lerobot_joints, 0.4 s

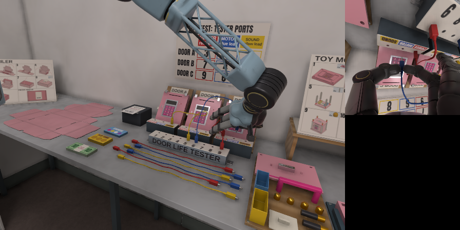R joints -52 75 -52 90 -58 -69 -31, 820 415 116, 26 68 -69, -93 37 1, 5, tips 0 -16 157, 30 94 177, 0 12 160, -30 94 177. Torso joints 589. Base. Camera 375 -188 402, 27 90 -34, 96 -27 5
{"j1.pos": -51.6, "j2.pos": 75.3, "j3.pos": -51.9, "j4.pos": 89.9, "j5.pos": -57.8, "j6.pos": -69.5, "j7.pos": -30.5, "grip.pos": 3, "thumb_x.pos": 0.0, "thumb_y.pos": -16.3, "thumb_z.pos": 157.3, "index_x.pos": 30.3, "index_y.pos": 94.3, "index_z.pos": 176.5, "middle_x.pos": 0.0, "middle_y.pos": 11.7, "middle_z.pos": 160.1, "ring_x.pos": -30.3, "ring_y.pos": 94.3, "ring_z.pos": 176.5, "t1.pos": 589.0, "forward.pos": 0.0, "left.pos": 0.0, "turn_left.pos": 0.0}

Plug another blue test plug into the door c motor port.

{"j1.pos": -51.4, "j2.pos": 77.4, "j3.pos": -51.6, "j4.pos": 89.1, "j5.pos": -56.0, "j6.pos": -69.5, "j7.pos": -31.3, "grip.pos": 0, "thumb_x.pos": 0.0, "thumb_y.pos": -5.3, "thumb_z.pos": 151.3, "index_x.pos": 30.3, "index_y.pos": 91.3, "index_z.pos": 177.5, "middle_x.pos": 0.0, "middle_y.pos": -5.2, "middle_z.pos": 151.1, "ring_x.pos": -30.3, "ring_y.pos": 91.3, "ring_z.pos": 177.5, "t1.pos": 589.0, "forward.pos": -0.1, "left.pos": 0.0, "turn_left.pos": 0.0}
